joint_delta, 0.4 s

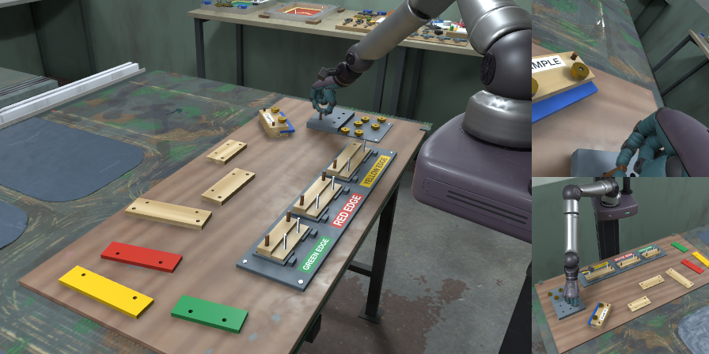R joints 51 74 27 66 -35 7 -2, 647 -361 39, 6 -2 -100, 96 -28 7, 0, tips 18 35 106, 19 54 108, 6 44 70, -10 41 62, -21 40 56. Torso joints 778. Base. Camera -96 808 602, 55 -67 -50, -77 -64 1

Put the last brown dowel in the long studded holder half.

R631439641628464550373500t501506498i501494498m500500496r500500496l500500498
